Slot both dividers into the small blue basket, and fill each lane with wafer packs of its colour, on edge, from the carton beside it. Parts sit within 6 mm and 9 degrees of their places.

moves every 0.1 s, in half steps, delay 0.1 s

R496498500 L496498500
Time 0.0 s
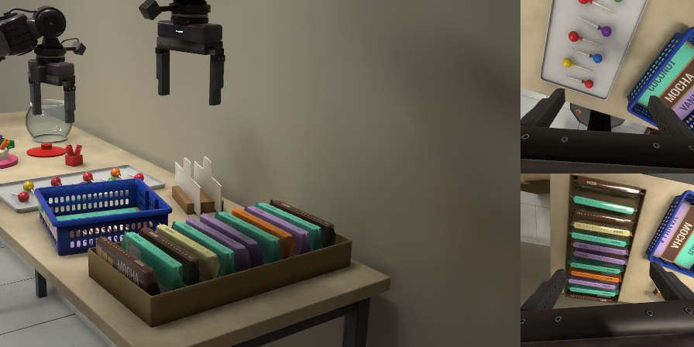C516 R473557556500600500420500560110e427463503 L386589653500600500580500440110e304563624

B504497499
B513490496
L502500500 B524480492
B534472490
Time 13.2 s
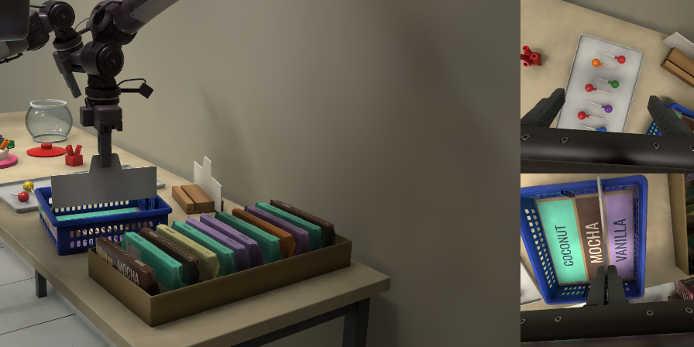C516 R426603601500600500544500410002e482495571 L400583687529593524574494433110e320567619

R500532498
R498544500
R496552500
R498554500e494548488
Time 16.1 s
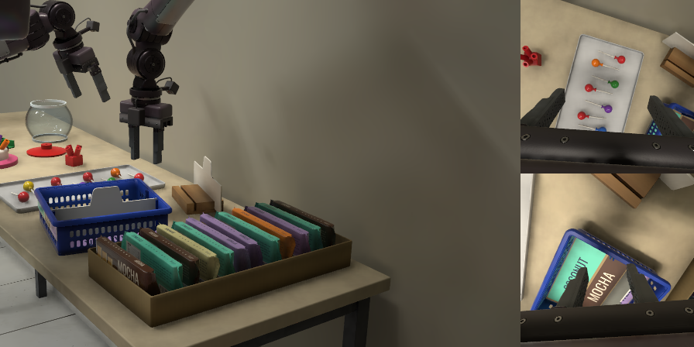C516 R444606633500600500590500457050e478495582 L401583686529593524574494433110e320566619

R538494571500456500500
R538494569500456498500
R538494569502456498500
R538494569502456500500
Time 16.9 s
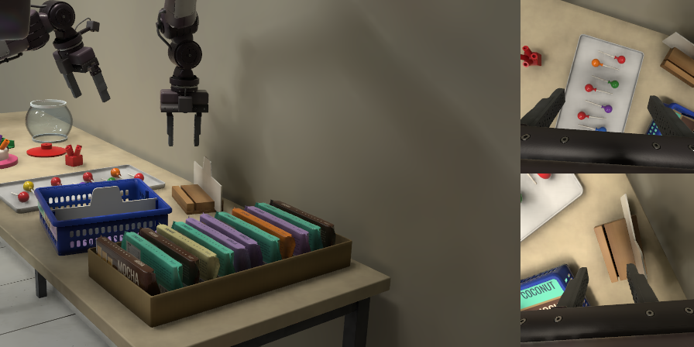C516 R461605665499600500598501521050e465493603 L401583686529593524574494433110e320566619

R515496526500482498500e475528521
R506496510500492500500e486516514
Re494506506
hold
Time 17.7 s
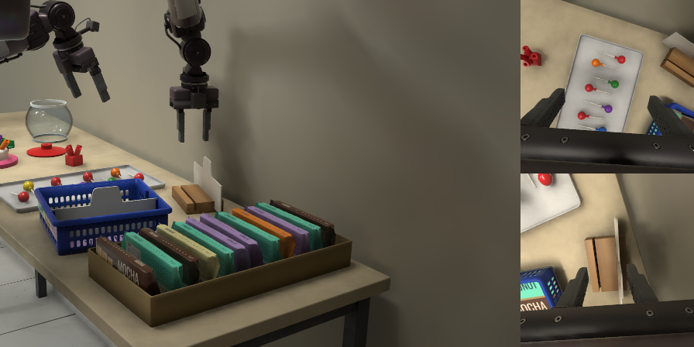C516 R465604672500600500593500536050e460497607 L400583687529593524574494433110e320566619

R519504477
R531512463
R541522455500498500500
R535534461
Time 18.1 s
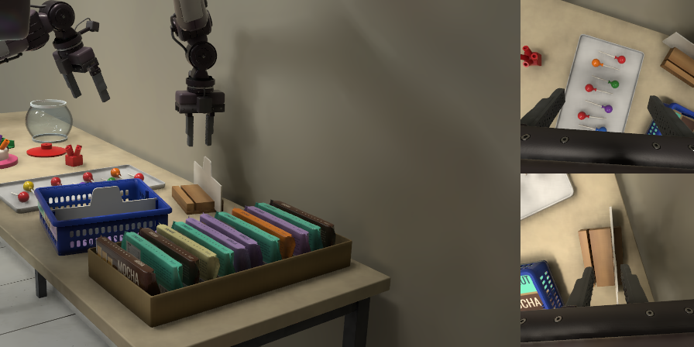C516 R470607667500600500593500537028e463497604 L400583687529593524574494433110e320566619

R521544479e498540494
R506548492 L498500500
R498542496
R496528500502500498478
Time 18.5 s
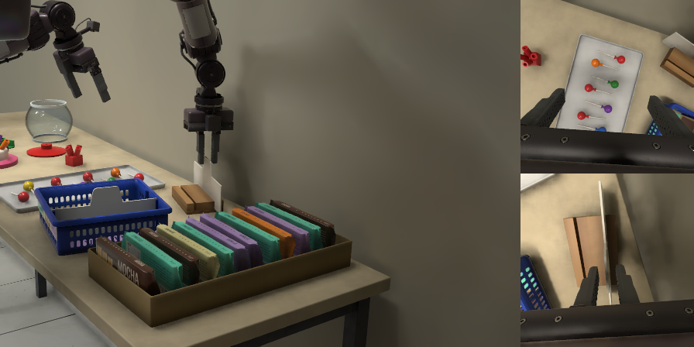C516 R475617663499600500593501537022e464504601 L401583687529593524574494433110e320566619

hold
R500500496
hold
hold
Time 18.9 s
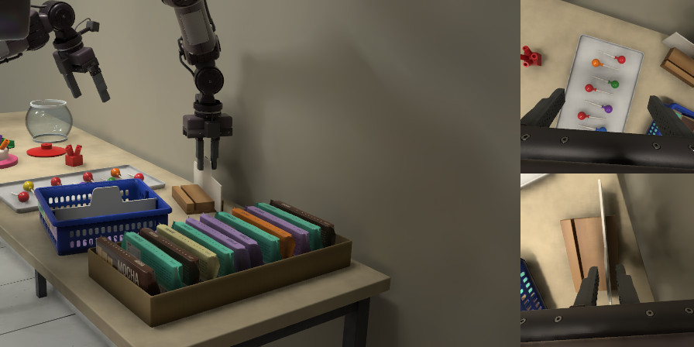C516 R475619663500600500593500537017e463506602 L400583687529593524574494433110e320566619

hold
hold
hold
R498488498
R498468498
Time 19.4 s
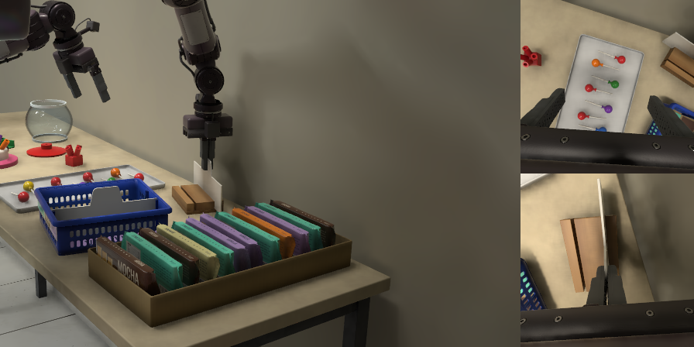C516 R475619663500600500593500537002e463506602 L401583687529593524574494433110e320566619

R498448498
R498432496
R496416494498502500500
R492396492498506500500
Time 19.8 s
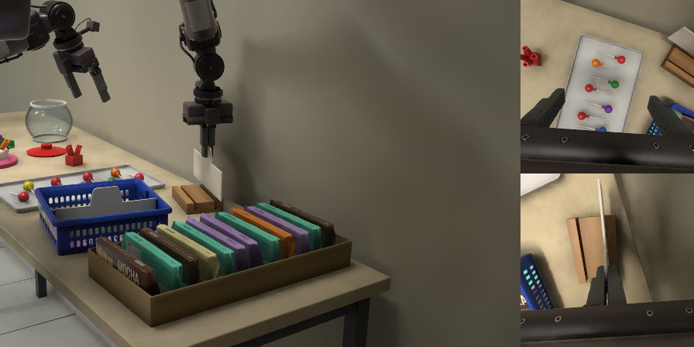C516 R474609663500600501593499537002e467499599 L401583687529593524574494433110e320566619

R480406483500518500500
R467444467500532502500
R457478457500542502500
R455494455500546500500
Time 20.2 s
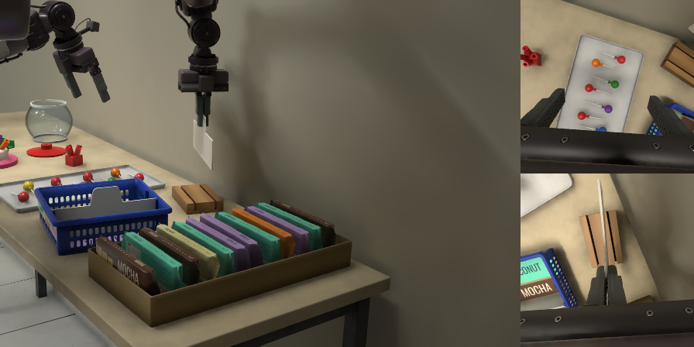C516 R470591659500600500597500524002e473489592 L400583687529593524574494433110e320566619

R455500455498546500500
R453500455498546500500
R453500457500546500500
R453500457500546500500
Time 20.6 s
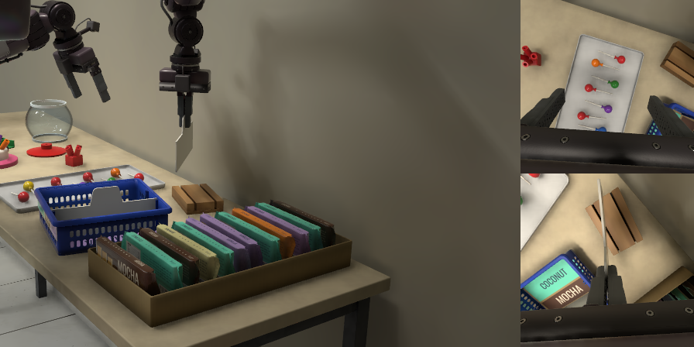C516 R461591650500600500599500489002e477491585 L401583687529593524574494433110e320566619

R455500455500546500500
R455500457500546500500
R455500455500546502500
R455500457500544500500
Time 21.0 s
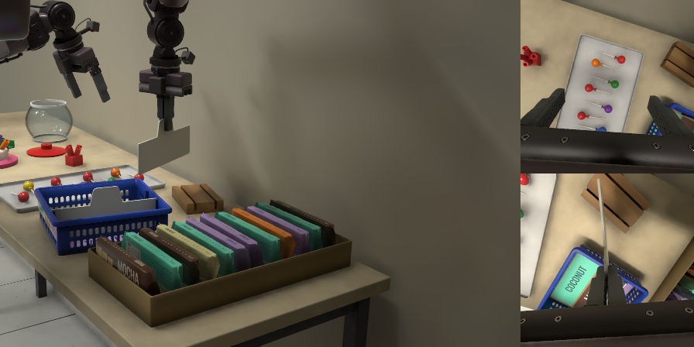C516 R451591640501600500589500455002e480494579 L401583686529593524574494433110e320566619

R455500457500546500500e504506488
R453500457500546500500e502492496
R455500457500544500500e500488500
R457500459498542500500
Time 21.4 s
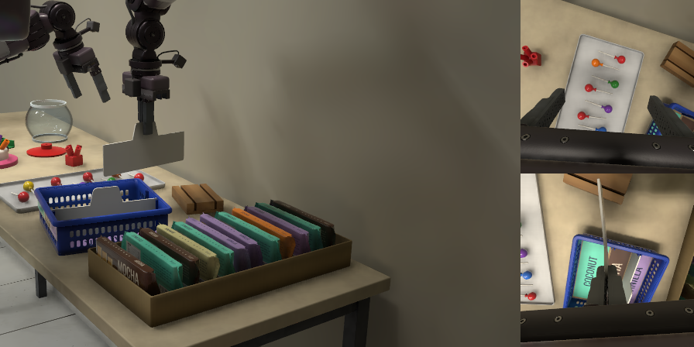C516 R441591631500600500569500427002e481495576 L401583686529593524574494433110e320567619

R465498465498536502500
R475500475500526500500
R484500486500516500500
hold
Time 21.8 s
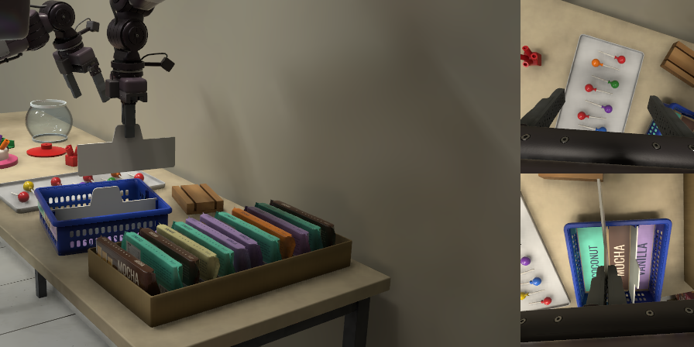C516 R434591623500600500547500412002e481496575 L401583686529593524574494433110e320566619

hold
hold
R476506489e496492516
R455516477e489492530
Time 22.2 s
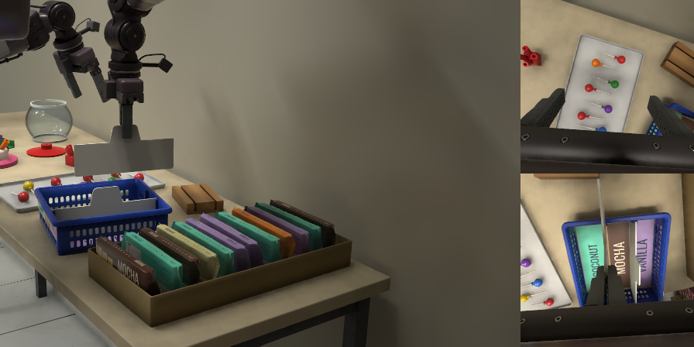C516 R433592623500600500544500410002e481496575 L401583687529593524574494433110e320566619

R437528468e485514536
R431538466e481532537
R455540477
R482534491
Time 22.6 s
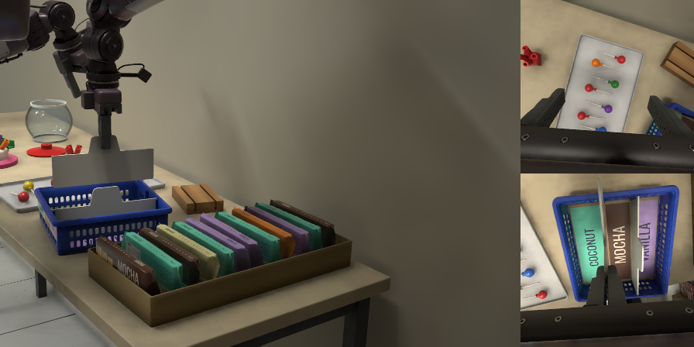C516 R421598617500600500544500410002e478498582 L400583686529593524574494433110e320566619

R496528498
R500524498e500526492
R500532498
R498546498
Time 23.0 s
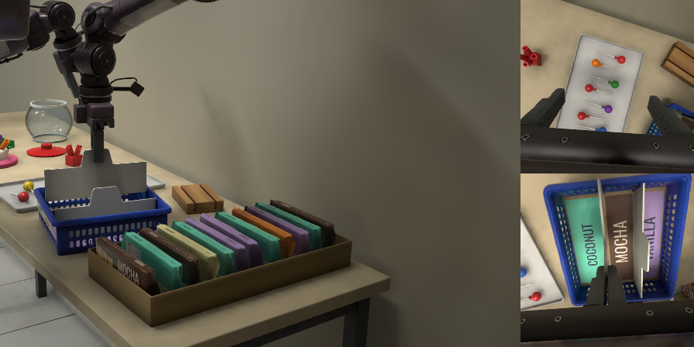C516 R419605616500600499544500410002e477504583 L401583687529593524574494433110e320566619

R498552498
R500554498
R500542498
R498526498
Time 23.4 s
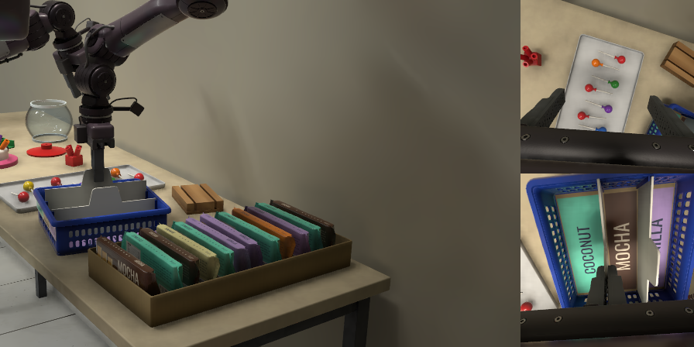C516 R419616616500600500544500410002e475511583 L400583687529593524574494433110e320566619

R498512500
hold
hold
hold
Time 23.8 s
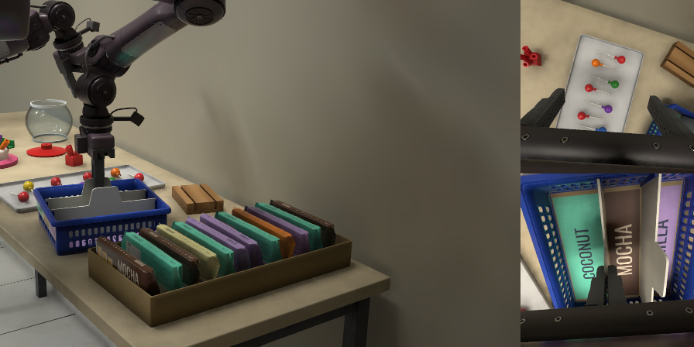C516 R419620616500600500544500410002e474513583 L401583687529593524574494433110e320566619

R500498498502500500522
hold
R498498498500500500500
hold
hold
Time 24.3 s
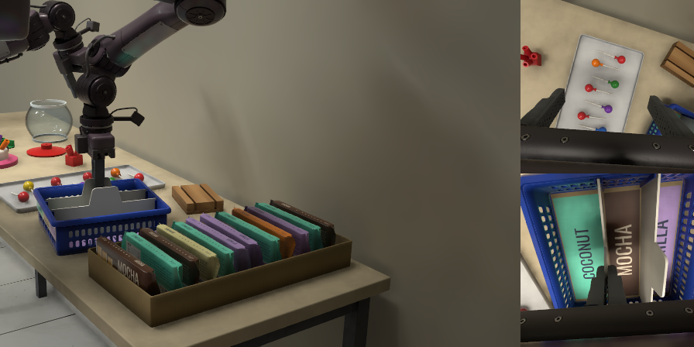C516 R419620616500600500545500410002e475513583 L401583687529593524574494433110e320566619

hold
hold
hold
R500486498
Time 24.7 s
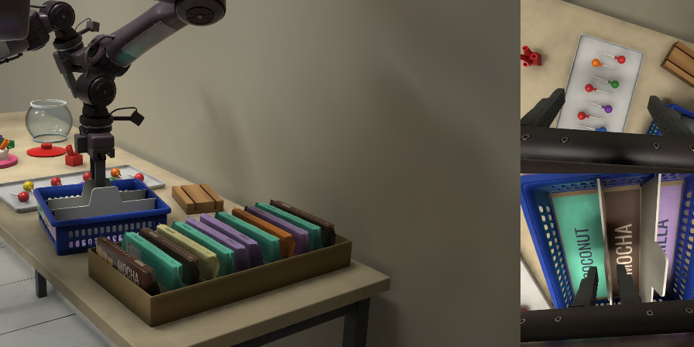C516 R419620616500600500545500410024e475513583 L401583687529593524574494433110e320566619

R498464498
R504448484500506500500
R517442456500520500500
R530450427500532500500
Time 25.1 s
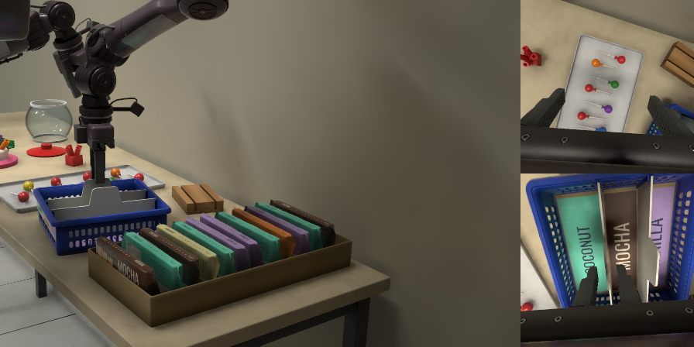C516 R420613615500600500543500410024e477510581 L401583687529593524574494433110e320566619

R539468403500542500500e533474397
R545482389500548500500e528472373
R545486387500548500500e514474350
R543484393500546500500
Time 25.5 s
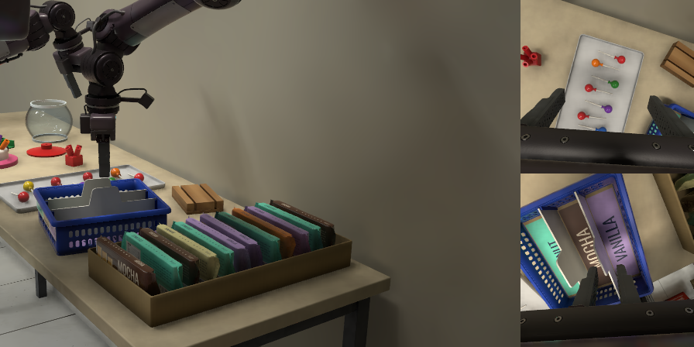C516 R428605595500600501514501401024e484503558 L401583686529593524574494433110e320567619

R539484399498544500500
R537486403498542500500
R535488409500540498500
R533488413500540498500
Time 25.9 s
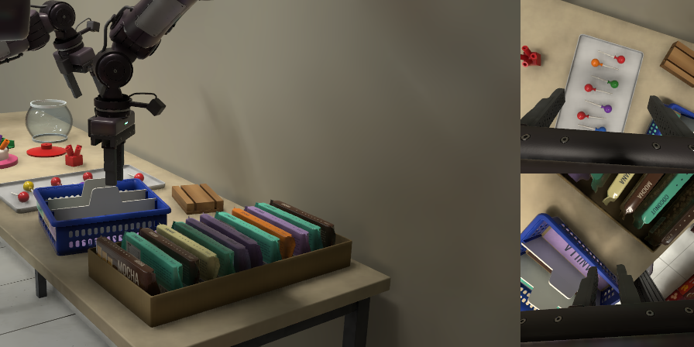C516 R437602573500600500480500402024e479498520 L401583686529593524574494433110e320566619

R535486407500542500500e386454365
R541486399498544500500
R547492387496546498500
R545502393500544498500
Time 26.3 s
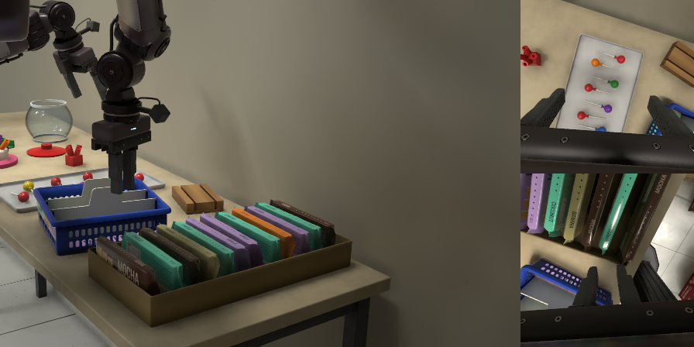C516 R445599552500600500450500413024e454488490 L401583686529593524574494433110e321567619

R541522399500538500500e421466466
R537544407500528500500e460490485
R528550427500520500500e490502496
R519540451500512500500
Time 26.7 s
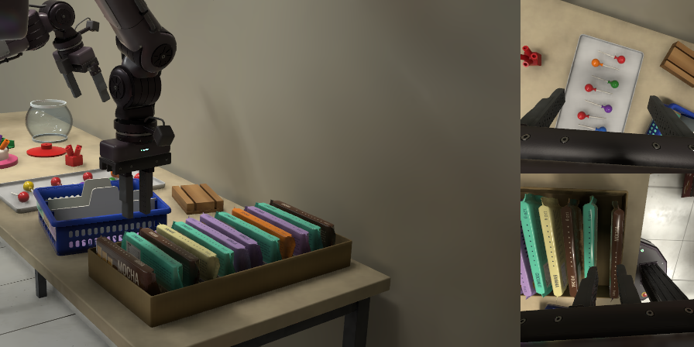C516 R455604530500600500428500431024e437480481 L401583686529593524574494433110e321566619

R509522474500506498500
hold
hold
hold
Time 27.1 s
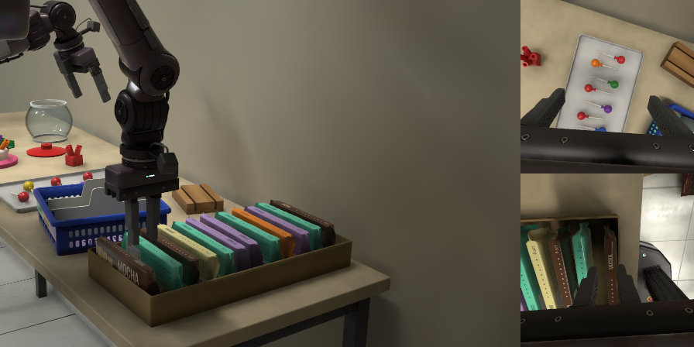C516 R458610523500600500424500435024e437481481 L401583686529593524574494433110e321566619

hold
R500500500
R498502500
R494514498500502500500
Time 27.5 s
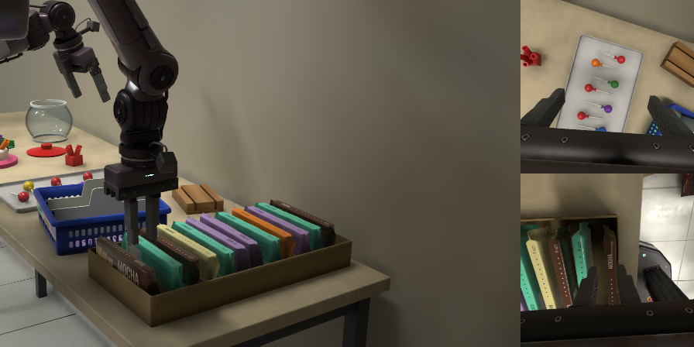C516 R458610523500600500424500435024e437481481 L401583686529593524574494433110e320566619

R492528496500504500500
R494540496e542516517
R496544496500502500500e555514526
R496536498e547510523
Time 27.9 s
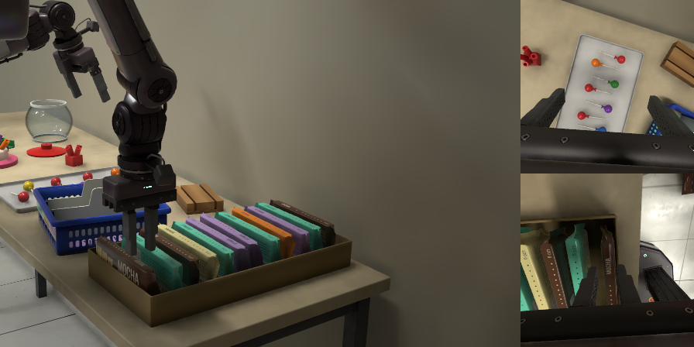C516 R457616522500600500423500437024e442483483 L401583686529593524574494433110e321566619

R496524500500500500492e532510517
R496510500e518506511
Re506502504
hold
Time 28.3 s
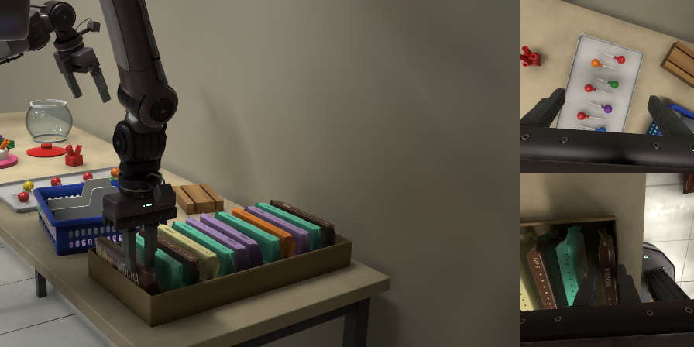C516 R457622522500600500422500437020e450485487 L401583686529593524574494433110e320566619

R498494500
R498474500e486482494
R498450502500500500497e470464487
R496422500
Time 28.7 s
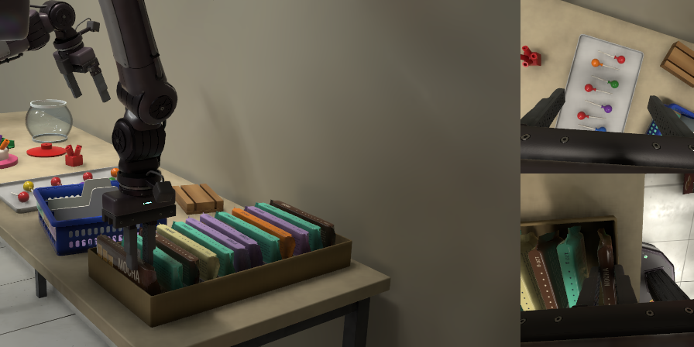C516 R457620522500600500422500437018e449483487 L401583686529593524574494433110e321566619

R496402504
R497396520500494500500
R501408544500486500500
R504442578500476500500e516508504
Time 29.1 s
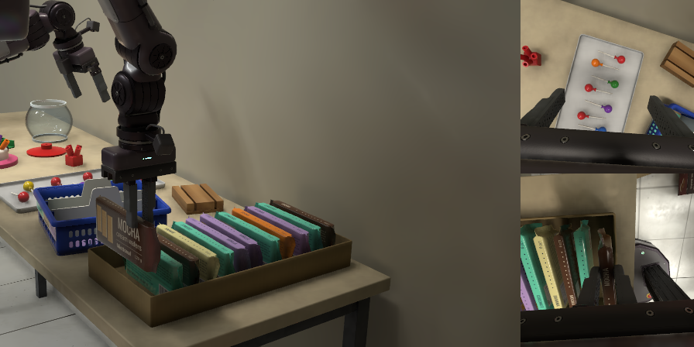C516 R457600524500600500424500436018e435471483 L400583686529593524574494433110e321567619

R505476608500466500500e570546516
R506494622500460500500e605566535
R502496624500460500500e614572555
R494496622502460500500
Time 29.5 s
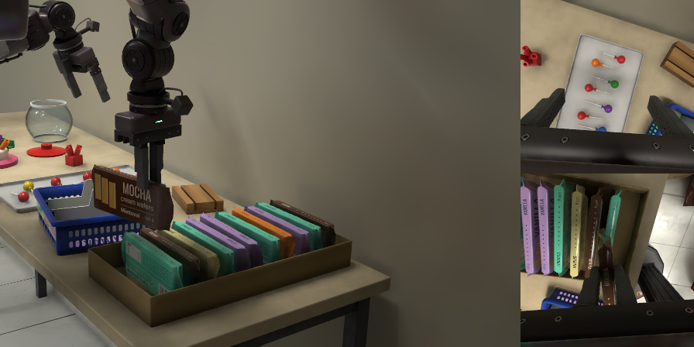C516 R458593545500600499441500419018e448478487 L401583686529593524574494433110e320566619

R486496622502458500500
R481494619502456500500
R475494619500454500500e585564620
R467494617500452500500
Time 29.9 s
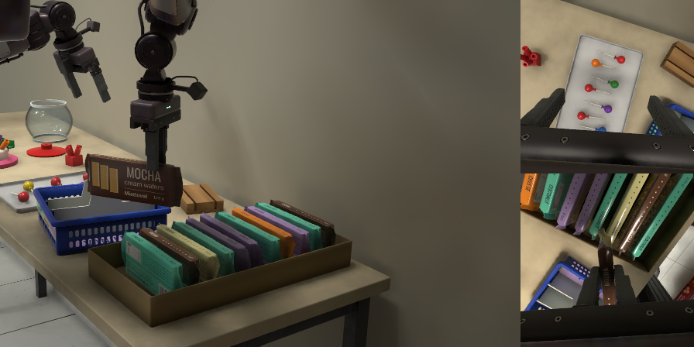C516 R457592572500600500470500405018e470494505 L401583686529593524574494433110e320567619

R459494615502452500500
R445496610502450502500e540520651
R439494608500450500500e531488667
R437494600500450500500e513468662
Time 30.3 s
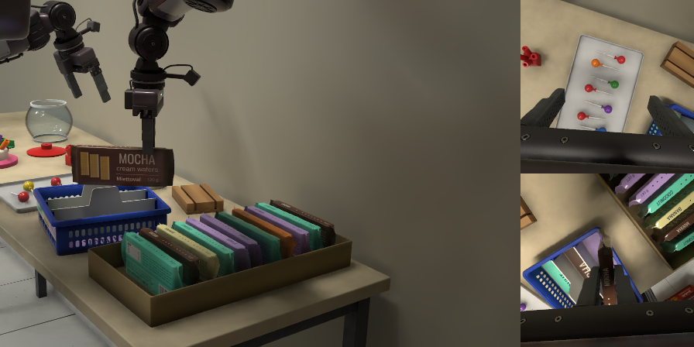C516 R448592597499600500507500400018e483504536 L401583686529593524574494433110e320566619

R437494588502454500500e494462644
R450494567502464500500e485466610
R467496543500476500500e488470572
R483498518
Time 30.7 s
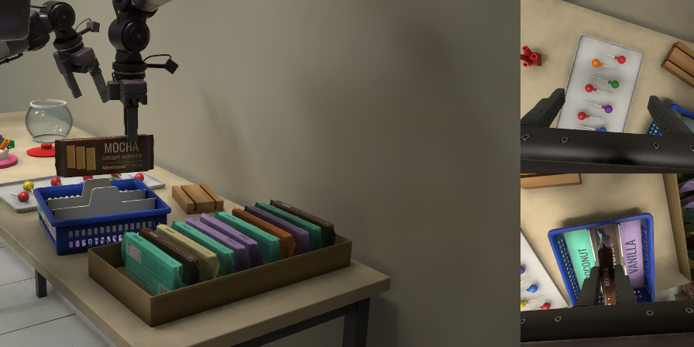C516 R436591617501600500540500408018e483496567 L400583687529593524574494433110e320566619

R494498502
R498498498502500502500
hold
hold
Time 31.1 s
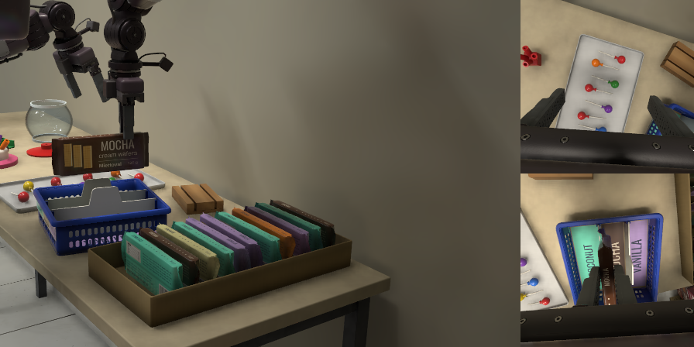C516 R434591619500600500544500410018e482494571 L401583686529593524574494433110e320566619

R492520498
R486542494
R486562494498500500500
R490572496
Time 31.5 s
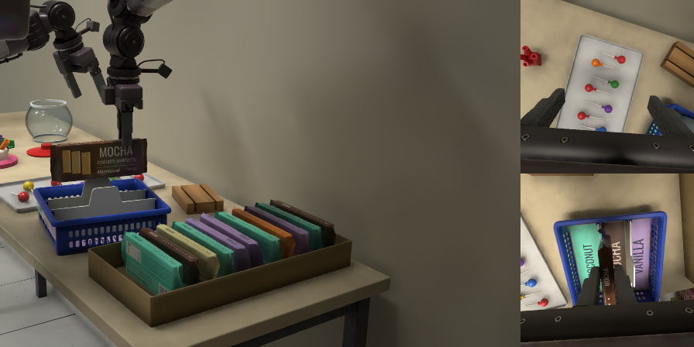C516 R433595619500600500544500410018e482497572 L401583687529593524574494433110e320566619

R496574498
R498570498e490536510
R498560500e490528512
R496548502
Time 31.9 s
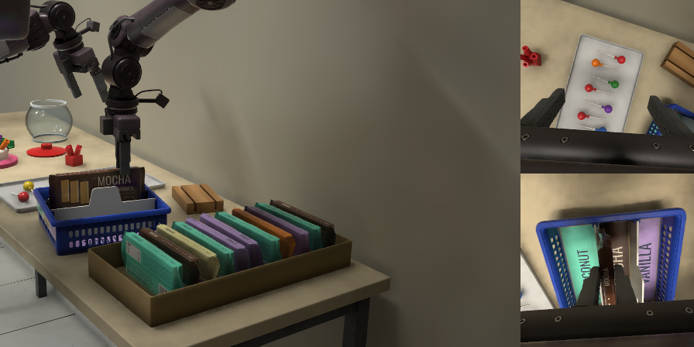C516 R432612618500600500544500410018e480506575 L401583687529593524574494433110e320566619

R496536502
R498526502
R498514500
hold
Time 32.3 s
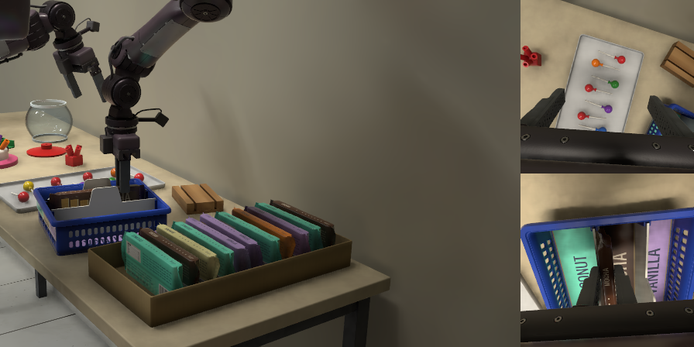C516 R432621619500600500544500410018e478511577 L401583687529593524574494433110e320566619

hold
hold
R498498498500500500506
hold
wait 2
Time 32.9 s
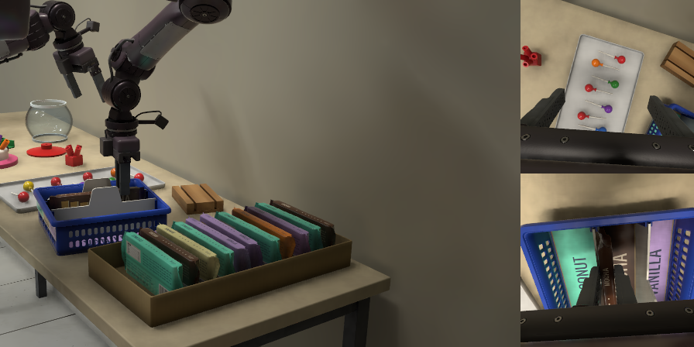C516 R432622619500600500544500410018e478512577 L401583687529593524574494433110e320566619

hold
hold
R500486500
R500462500
R505444480500508500500
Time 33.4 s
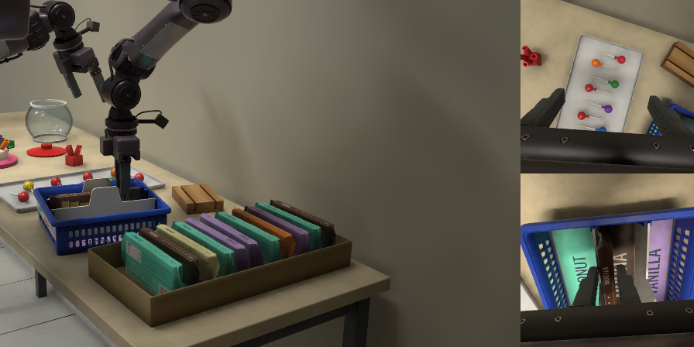C516 R432621619500600500544500410024e478511577 L401583687529593524574494433110e320566619

R518438446500522500500
R532452415500536500500
R541478393500544500500e524476379
R545496383500550500500e512478362
